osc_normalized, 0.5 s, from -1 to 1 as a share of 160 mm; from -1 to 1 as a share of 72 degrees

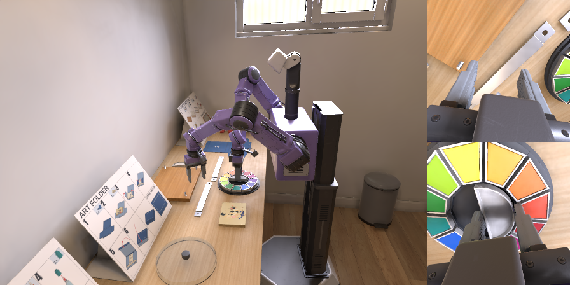R 302 7 38, 0 0 -100, -11 -99 0, 45. L 501 120 92, 0 -1 -100, -91 -41 0, 60. Base. Camera 281 1330 816, 10 -91 -41, -100 -8 -6

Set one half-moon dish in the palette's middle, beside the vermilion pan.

[-0.005, 0.003, -0.004, 0.000, 0.000, 0.000, -0.37, 0.000, 0.000, 0.000, 0.000, 0.000, 0.000, -0.27, 0.000, 0.000, 0.000]
